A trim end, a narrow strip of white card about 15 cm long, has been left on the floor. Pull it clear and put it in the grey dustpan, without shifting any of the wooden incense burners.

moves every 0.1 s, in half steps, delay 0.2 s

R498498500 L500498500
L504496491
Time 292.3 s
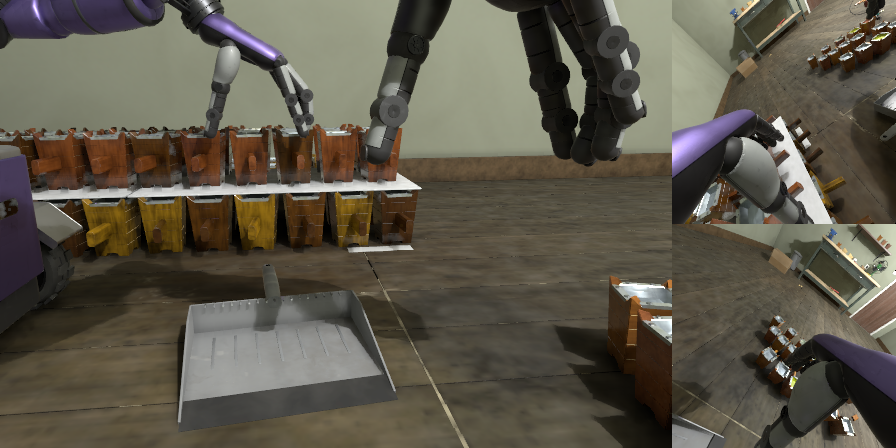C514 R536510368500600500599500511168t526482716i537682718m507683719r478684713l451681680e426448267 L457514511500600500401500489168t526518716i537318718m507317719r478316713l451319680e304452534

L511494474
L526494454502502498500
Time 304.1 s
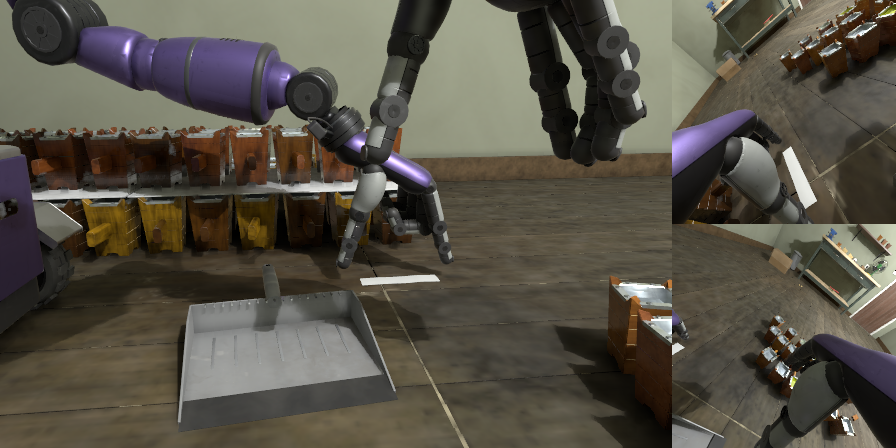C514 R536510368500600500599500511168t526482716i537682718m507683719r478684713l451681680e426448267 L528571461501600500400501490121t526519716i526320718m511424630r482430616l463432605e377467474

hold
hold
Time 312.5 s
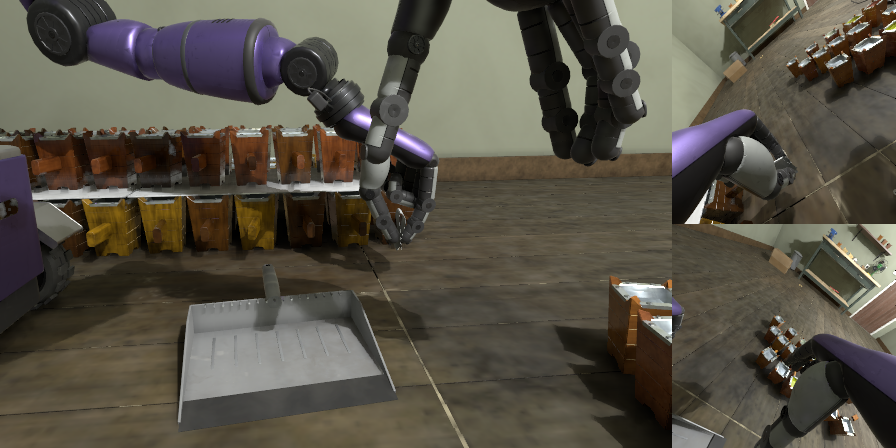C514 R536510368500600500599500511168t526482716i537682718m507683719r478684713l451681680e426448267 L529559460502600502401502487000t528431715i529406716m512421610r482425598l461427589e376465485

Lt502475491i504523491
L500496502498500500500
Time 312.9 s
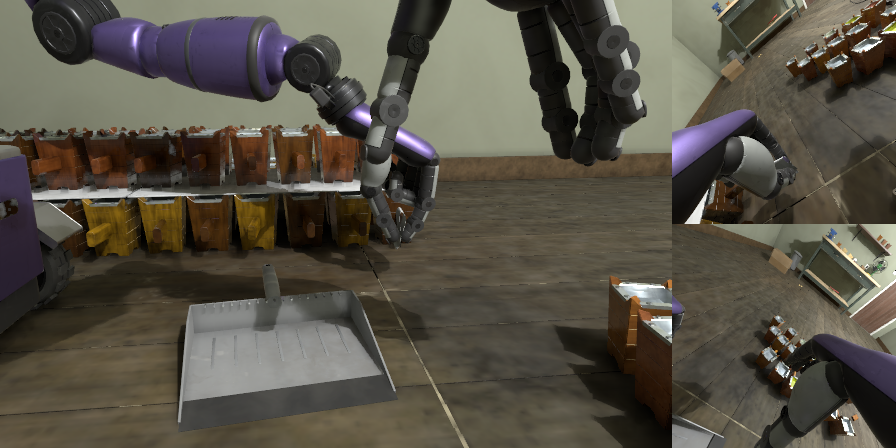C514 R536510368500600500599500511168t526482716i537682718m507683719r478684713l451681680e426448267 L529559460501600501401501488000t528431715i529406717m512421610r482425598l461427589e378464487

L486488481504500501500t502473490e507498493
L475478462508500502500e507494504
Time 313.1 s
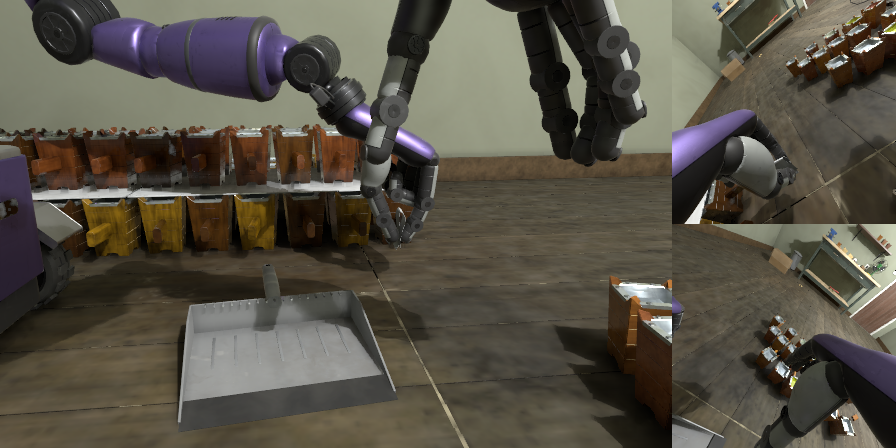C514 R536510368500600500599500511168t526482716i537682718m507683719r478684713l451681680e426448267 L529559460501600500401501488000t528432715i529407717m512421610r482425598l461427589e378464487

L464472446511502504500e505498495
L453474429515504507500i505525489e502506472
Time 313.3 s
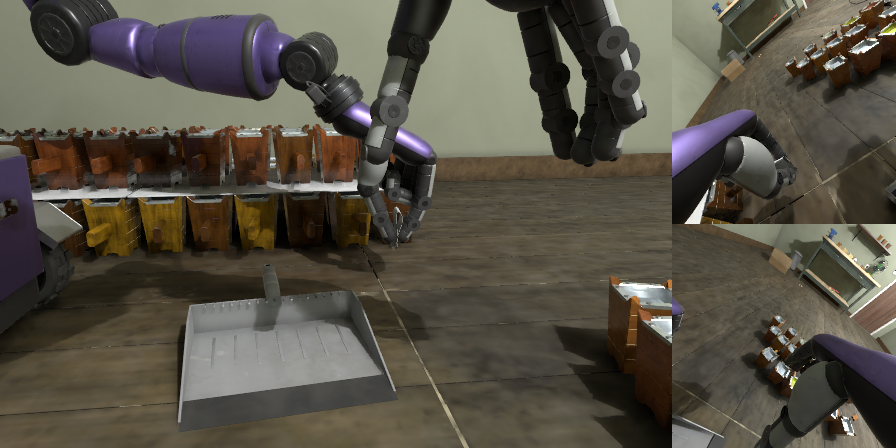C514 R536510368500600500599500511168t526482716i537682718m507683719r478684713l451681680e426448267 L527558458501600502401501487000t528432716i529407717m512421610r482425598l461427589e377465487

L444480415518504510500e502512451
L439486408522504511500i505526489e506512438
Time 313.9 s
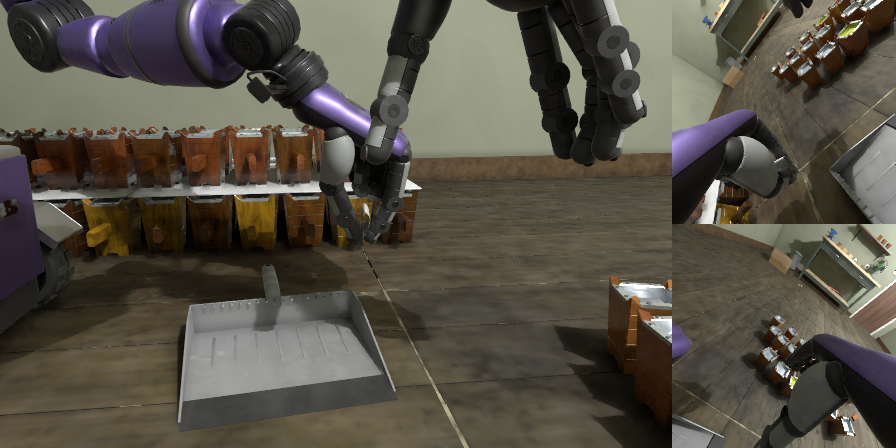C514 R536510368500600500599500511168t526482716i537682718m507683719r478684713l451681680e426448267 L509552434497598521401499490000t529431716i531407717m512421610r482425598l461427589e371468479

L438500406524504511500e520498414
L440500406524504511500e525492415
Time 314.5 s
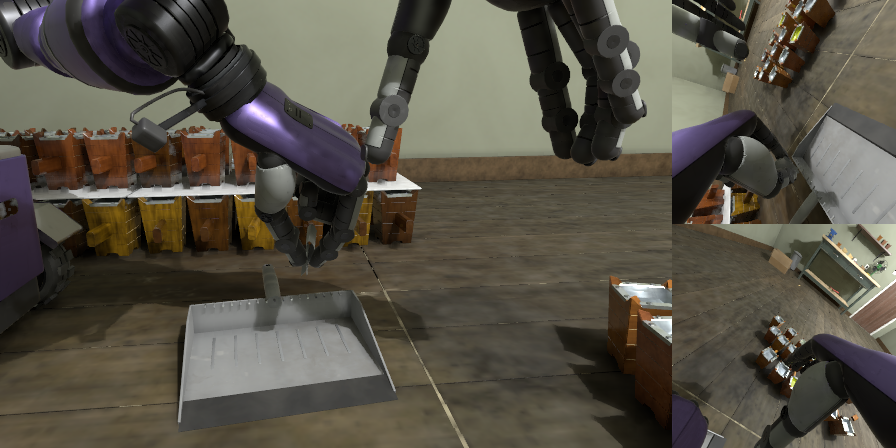C514 R536510368500600500599500511168t526482716i537682718m507683719r478684713l451681680e426448267 L489552406490588546401493492000t529431716i531407718m512421610r482425598l461427589e374469457

L466564446520502514500e578448420
L481570472514502513500e563452423
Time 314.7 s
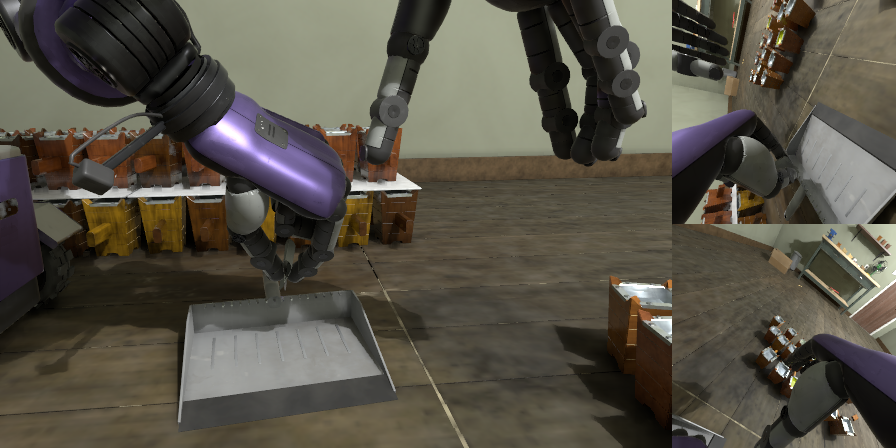C514 R536510368500600500599500511168t526482716i537682718m507683719r478684713l451681680e426448267 L482555398489582556401492492000t529431716i531407718m512421610r482425598l461427589e381465452

L492558488506502509500e543462441
L499540496499502506500e526474464
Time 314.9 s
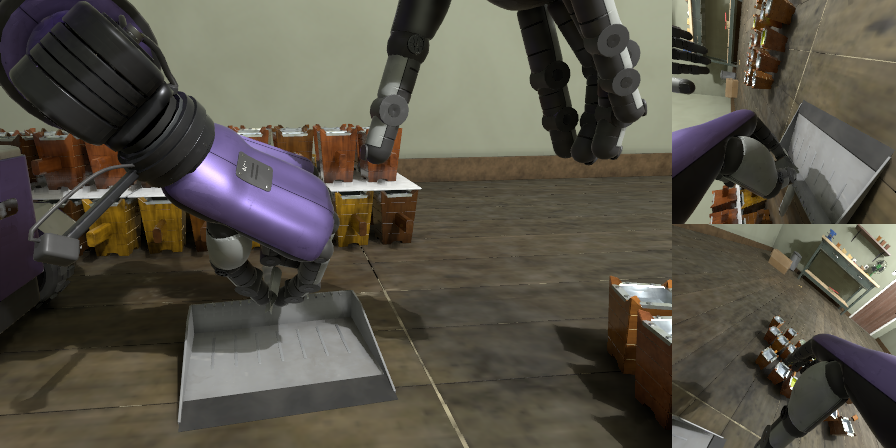C514 R536510368500600500599500511168t526482716i537682718m507683719r478684713l451681680e426448267 L479563394487576564401489492000t529431716i531407718m512421610r482425598l461427589e389460442

L501528496e516486483
L498518498494500501500e507494497
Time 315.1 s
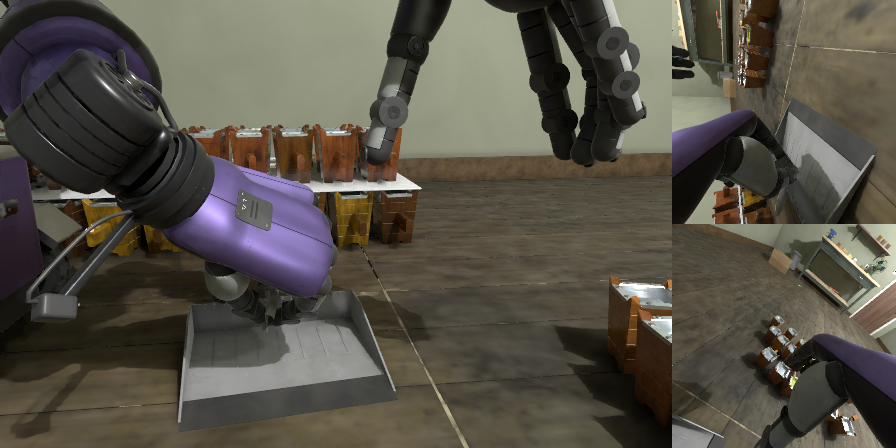C514 R536510368500600500599500511168t526482716i537682718m507683719r478684713l451681680e426448267 L478568393485572568401487492000t529431716i531407718m512421610r482425598l461427589e393455433

hold
hold
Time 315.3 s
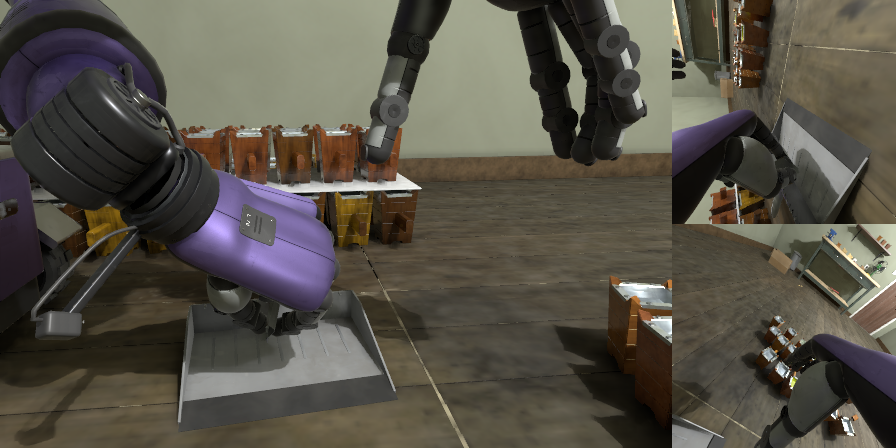C514 R536510368500600500599500511168t526482716i537682718m507683719r478684713l451681680e426448267 L478571393484572567401486491000t529431716i531407718m512421610r482425598l461427589e395453429

L502496502
hold
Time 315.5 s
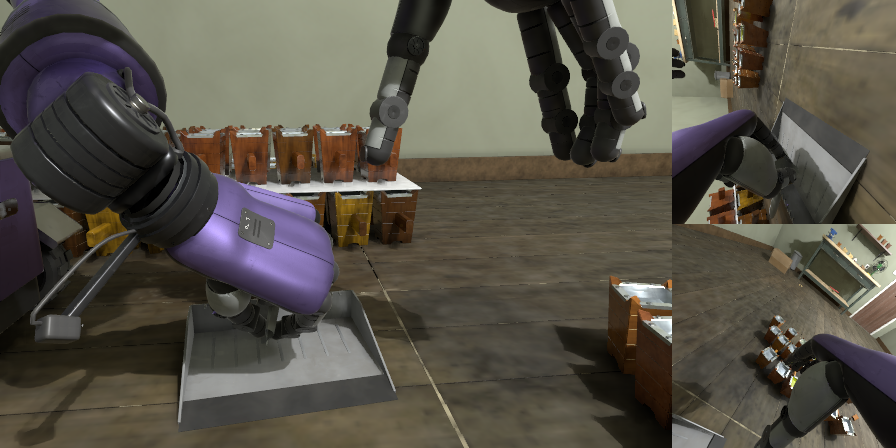C514 R536510368500600500599500511168t526482716i537682718m507683719r478684713l451681680e426448267 L478572393484573567401486492000t529431716i531407718m512421610r482425598l461427589e396453430

hold
hold
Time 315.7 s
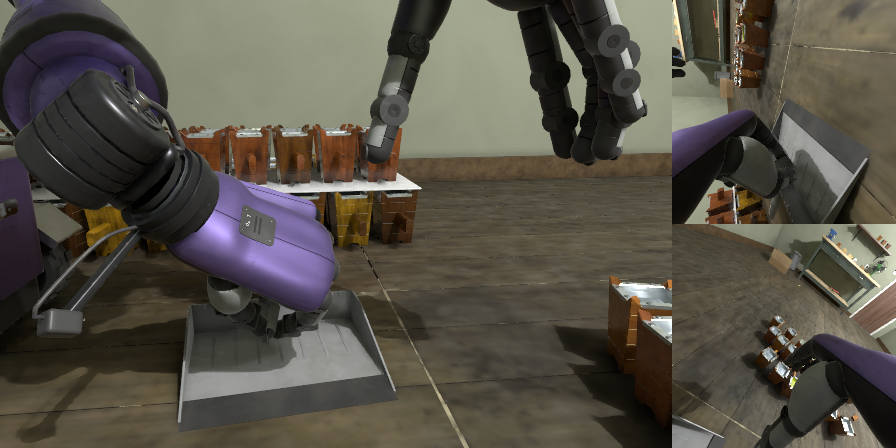C514 R536510368500600500599500511168t526482716i537682718m507683719r478684713l451681680e426448267 L478572393484573566401486492000t529431716i531407718m512421610r482425598l461427589e396453432

Lt500478492i502520492m500500501r500500501l501501501
Lt498505499i498493499m500501503r500501503l501501503
Lt497536502i496465502m499501510r500502509l502503508
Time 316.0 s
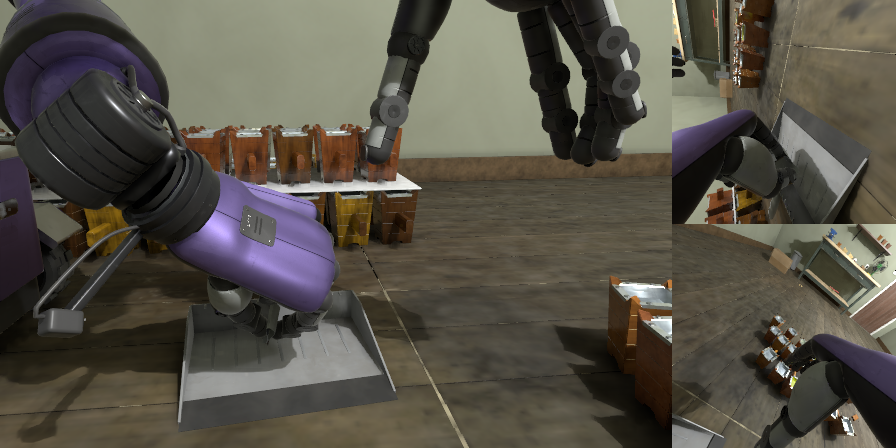C514 R536510368500600500599500511168t526482716i537682718m507683719r478684713l451681680e426448267 L478572393484573566401486492000t529431716i531407718m512421610r482425598l461427589e396453432

Lt498543503i496455502m499502512r500503510l502504513
Lt499541502i497462502
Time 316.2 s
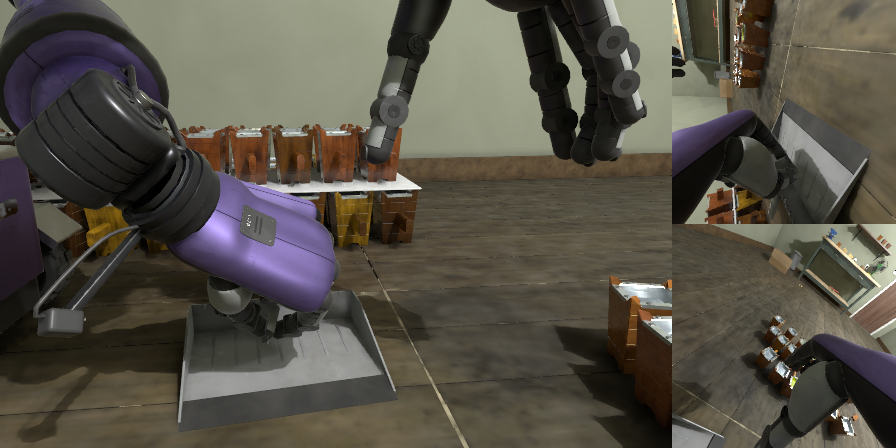C514 R536510368500600500599500511168t526482716i537682718m507683719r478684713l451681680e426448267 L478572393484573566401486492000t528432715i530405717m512422612r482426600l461428591e396453432

Lt500518500i499482500m500500510r500501504l501501507
Lm500500508r500500504l501500503
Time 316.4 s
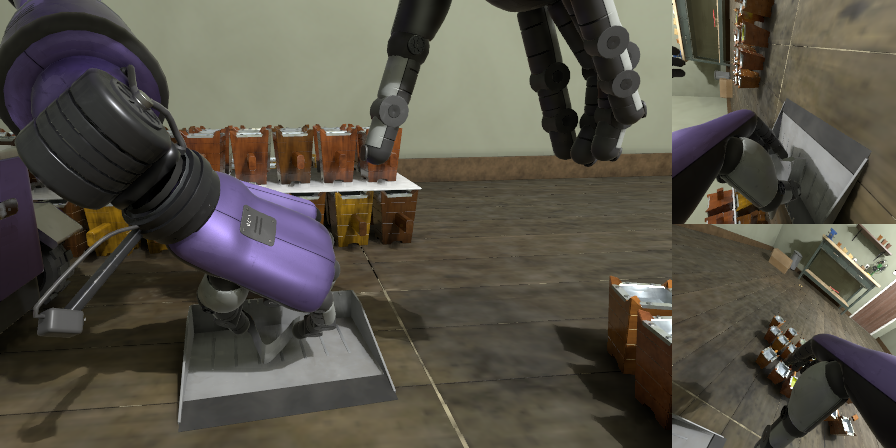C514 R536510368500600500599500511168t526482716i537682718m507683719r478684713l451681680e426448267 L478572393484573566401486492045t527467718i527369720m511423621r482428608l462431599e396453432

hold
Lr500500504
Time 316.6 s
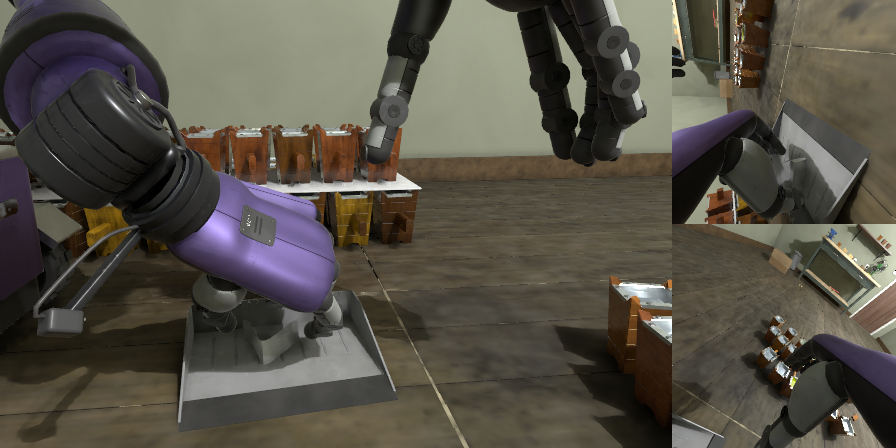C514 R536510368500600500599500511168t526482716i537682718m507683719r478684713l451681680e426448267 L478572393484573566401486492060t527477718i527360719m511423626r482428610l463432603e396453432

Lr500501503
L500490500
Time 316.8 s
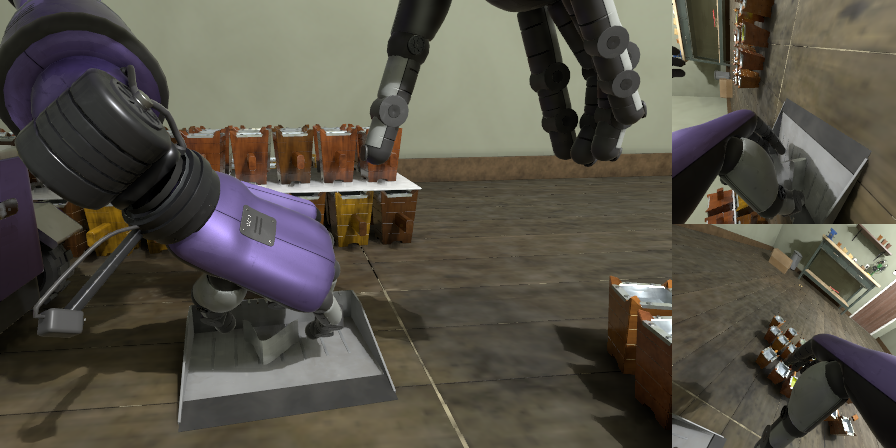C514 R536510368500600500599500511168t526482716i537682718m507683719r478684713l451681680e426448267 L478572393484573566401486492061t527478718i527359719m511423630r482428613l463432604e396453432

L500478500r500501502e515488507
L500460500r500501501e524486521
L500444502e521488527
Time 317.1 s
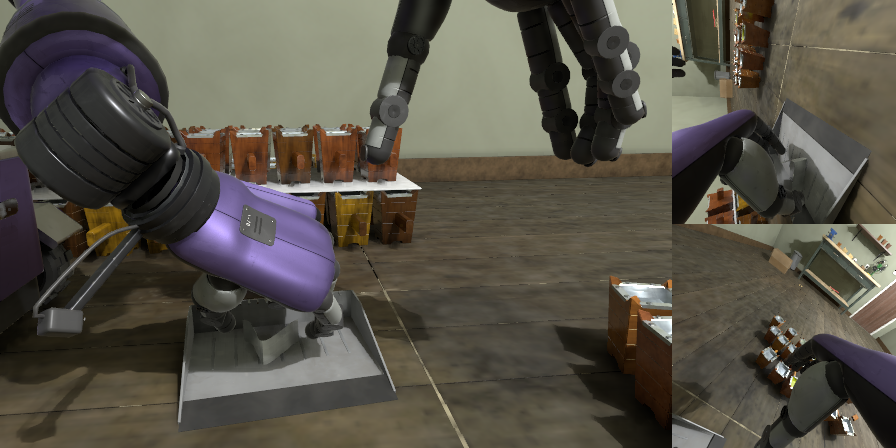C514 R536510368500600500599500511168t526482716i537682718m507683719r478684713l451681680e426448267 L478572393484573566401486492061t527478718i527359719m511423630r483429615l463432604e396454432

L497430505
L495416513
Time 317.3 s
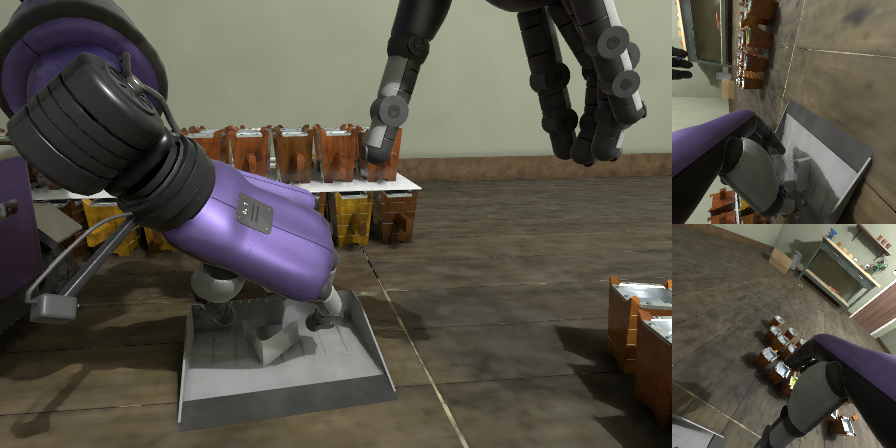C514 R536510368500600500599500511168t526482716i537682718m507683719r478684713l451681680e426448267 L478568392486574566401488493061t527478718i527359719m511423630r483429616l463432604e398453436

L487414522
L478420530e521488545
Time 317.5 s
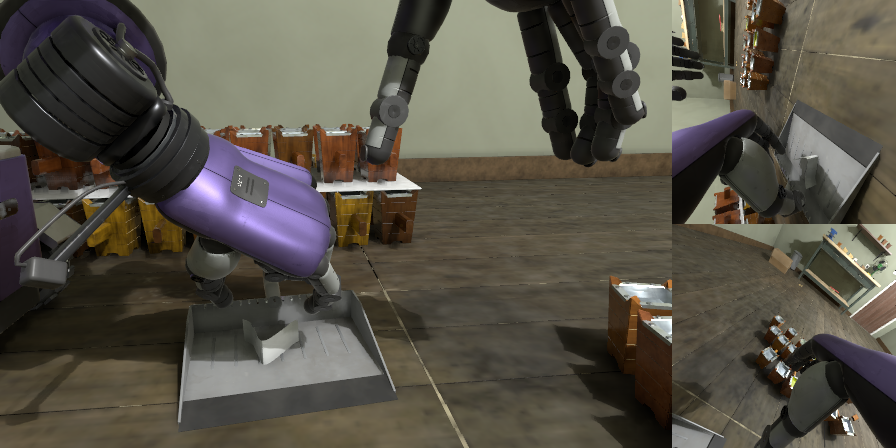C514 R536510368500600500599500511168t526482716i537682718m507683719r478684713l451681680e426448267 L478560393487575565401488493061t527478718i527359719m511423630r483430616l463432604e400453443

L475430534e525484540
L479440531e517486526
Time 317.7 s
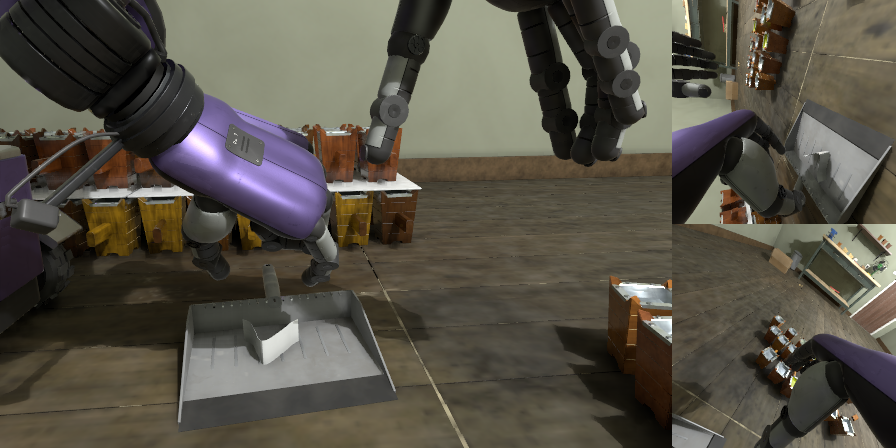C514 R536510368500600500599500511168t526482716i537682718m507683719r478684713l451681680e426448267 L477551395487576564401488494061t527478718i527359719m511423630r483430616l463432604e401453450

L483456523507496507500e511490506
L489470516
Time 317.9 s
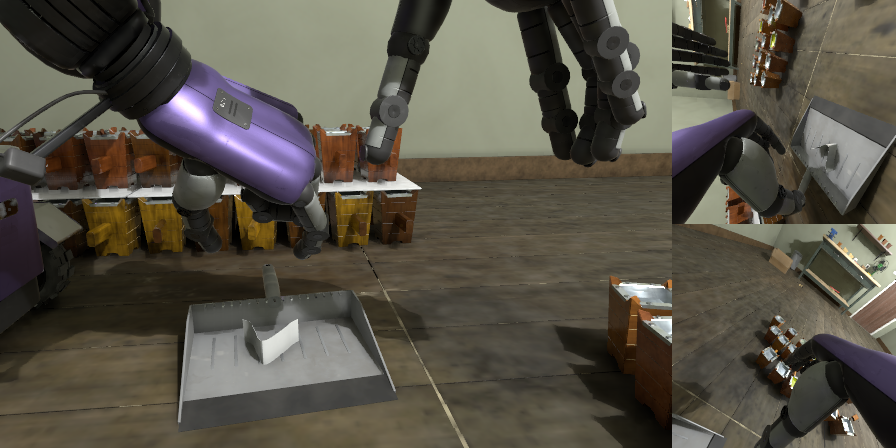C514 R536510368500600500599500511168t526482716i537682718m507683719r478684713l451681680e426448267 L474543398488576564401489494061t527478718i527359719m511423630r483430616l463432604e403452459

L492482511
hold
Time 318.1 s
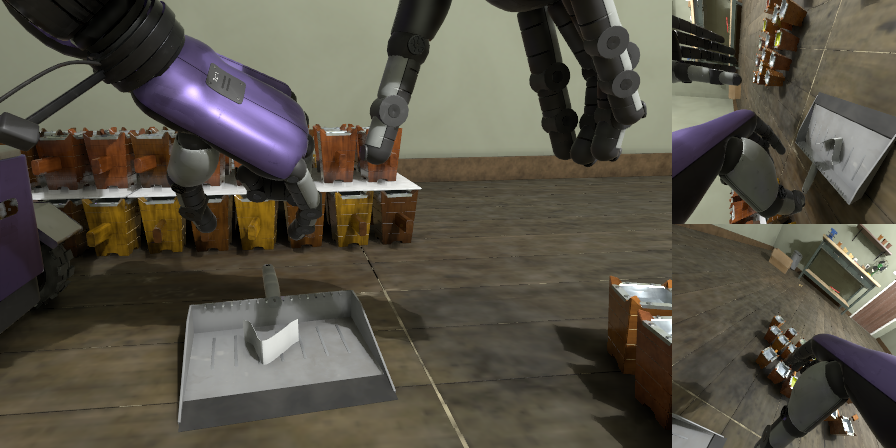C514 R536510368500600500599500511168t526482716i537682718m507683719r478684713l451681680e426448267 L472538400488576564401488494061t527478718i527359719m511423630r483430616l463432604e403452463

L500496500
hold
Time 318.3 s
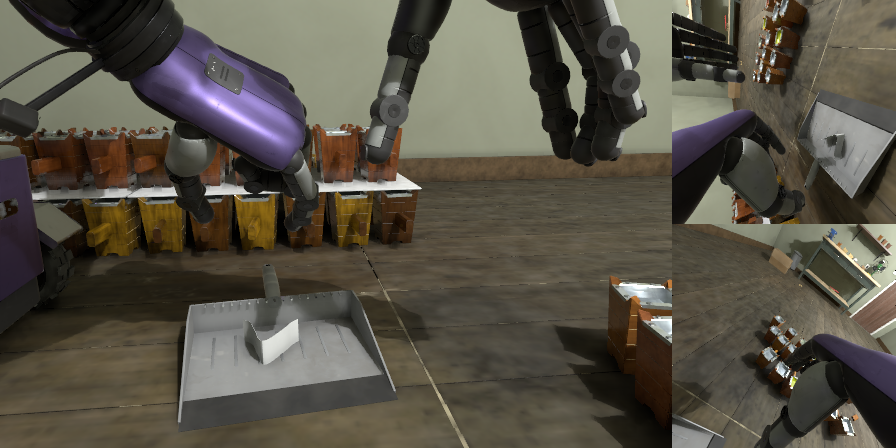C514 R536510368500600500599500511168t526482716i537682718m507683719r478684713l451681680e426448267 L471536402486575565401487494061t527478718i527359719m511423630r483430616l463432604e404451464

hold
hold
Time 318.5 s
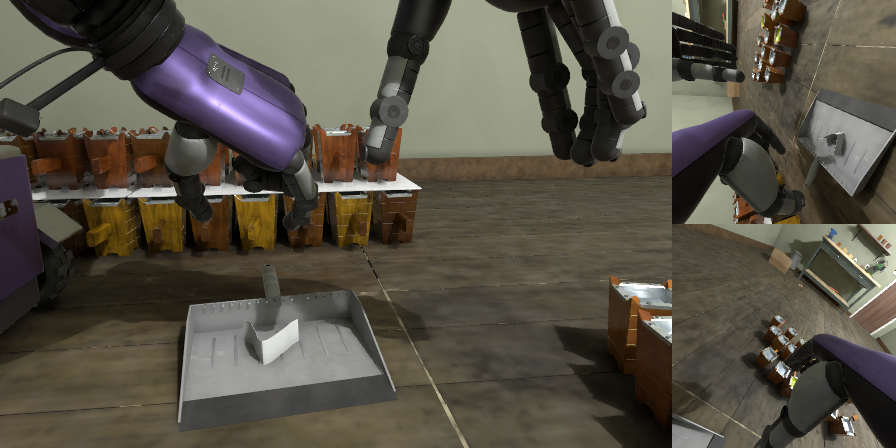C514 R536510368500600500599500511168t526482716i537682718m507683719r478684713l451681680e426448267 L471536402485574565401486493061t527478718i527359719m511423630r483430616l463432604e404451462

hold
L500498502
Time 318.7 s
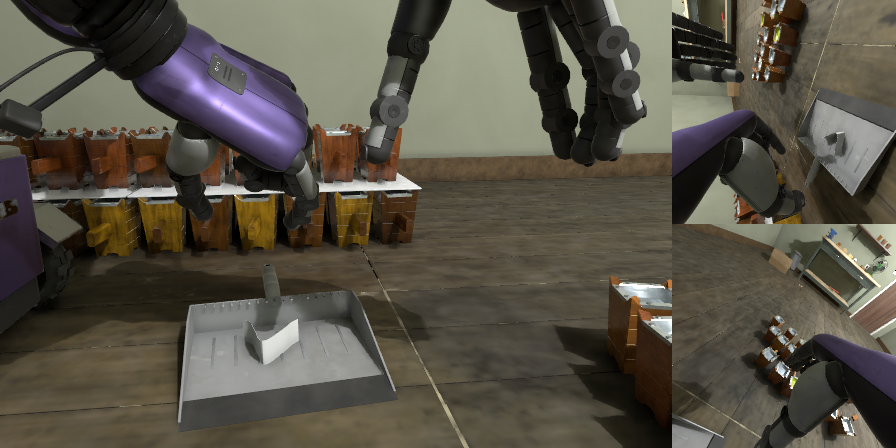C514 R536510368500600500599500511168t526482716i537682718m507683719r478684713l451681680e426448267 L471536402484574566401486492061t527478718i527359719m511423630r483430616l463432604e404451462

hold
L500498502
hold
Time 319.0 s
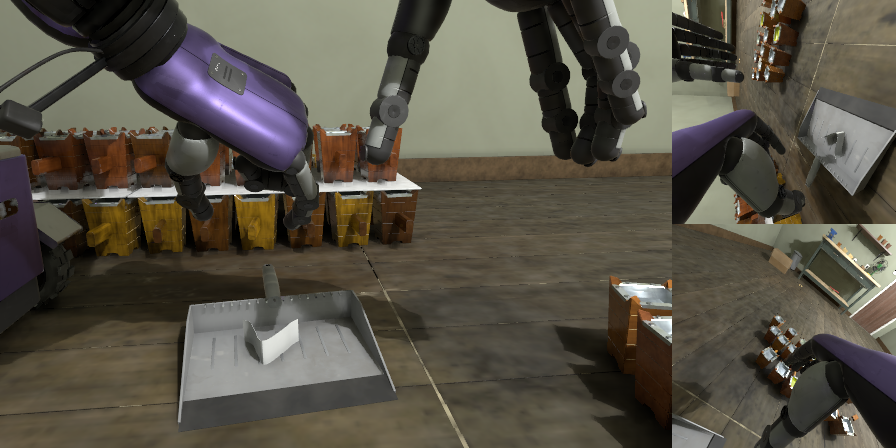C514 R536510368500600500599500511168t526482716i537682718m507683719r478684713l451681680e426448267 L471536402485574566401486492061t527478718i527359719m511423630r483430616l463432604e404451462

hold
hold
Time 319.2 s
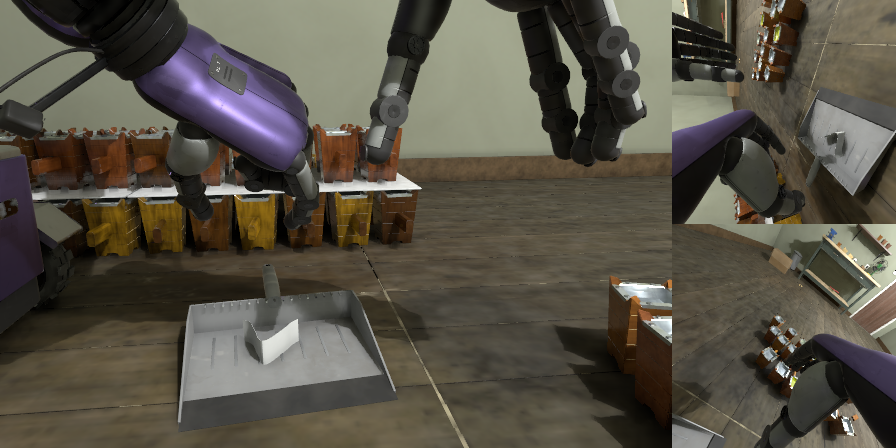C514 R536510368500600500599500511168t526482716i537682718m507683719r478684713l451681680e426448267 L471536402485574566401486492061t527478718i527359719m511423630r483430616l463432604e404451462

hold
hold
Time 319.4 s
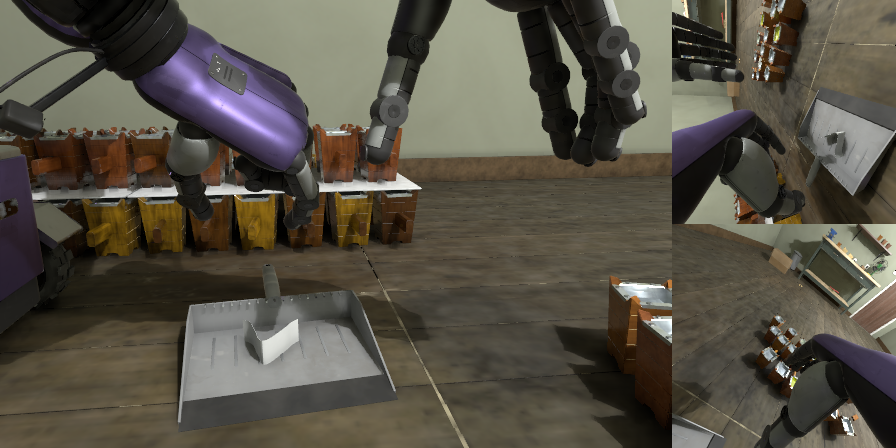C514 R536510368500600500599500511168t526482716i537682718m507683719r478684713l451681680e426448267 L471536402485574566401486492061t527478718i527359719m511423630r483430616l463432604e404451462

hold
hold
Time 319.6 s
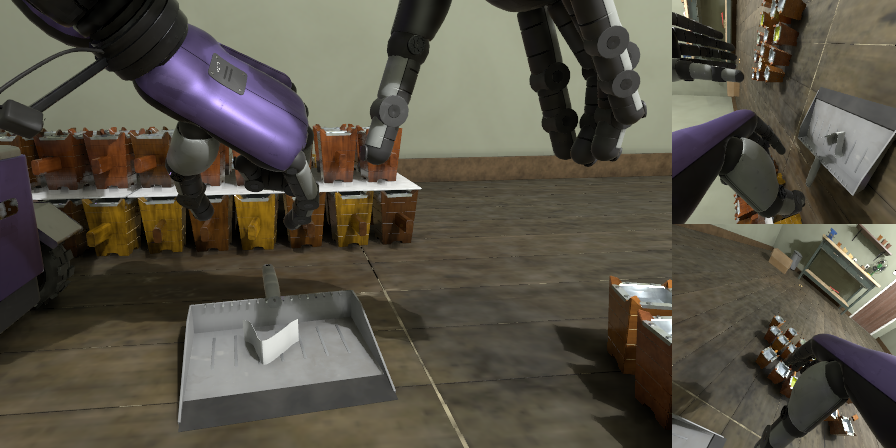C514 R536510368500600500599500511168t526482716i537682718m507683719r478684713l451681680e426448267 L471536402485574566401486492061t527478718i527359719m511423630r483430616l463432604e404451462

hold
hold
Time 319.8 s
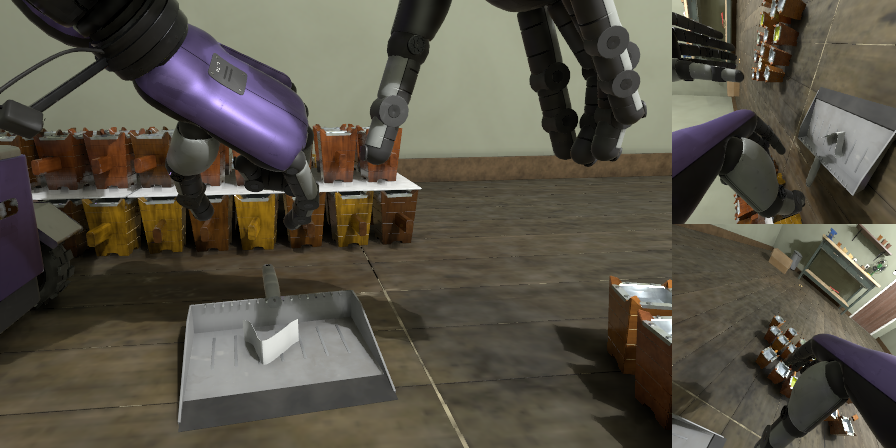C514 R536510368500600500599500511168t526482716i537682718m507683719r478684713l451681680e426448267 L471536402485574566401486492061t527478718i527359719m511423630r483430616l463432604e404451462

done
